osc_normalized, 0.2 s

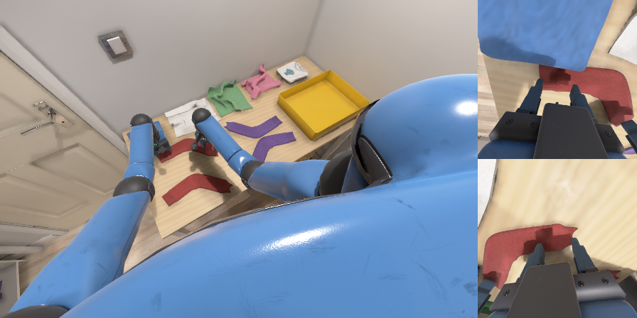R 569 -98 49, 0 -1 -100, -69 -73 1, 55. L 644 121 47, -1 0 -100, 8 -100 0, 55. Base. Camera 87 -27 841, 40 -19 -89, -43 -90 0

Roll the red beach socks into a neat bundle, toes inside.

[0.009, 0.016, -0.036, 0.010, -0.003, -0.021, -0.17, 0.008, 0.005, -0.027, 0.000, 0.000, 0.000, -0.17, 0.000, 0.000, 0.000]
